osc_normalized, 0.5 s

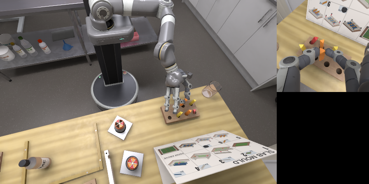R 638 344 140, 70 34 -62, 44 -90 0, 11, tips 0 -19 175, 30 112 167, 0 15 178, -30 114 166. Camera 856 -19 770, -44 18 -88, 25 97 7

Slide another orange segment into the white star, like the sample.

[0.035, -0.509, 0.089, -0.004, 0.002, -0.557, 1.00, 0.000, 0.000, 0.000, 0.000, -0.009, 0.006, 0.000, 0.000, 0.000, 0.000, -0.069, 0.041]
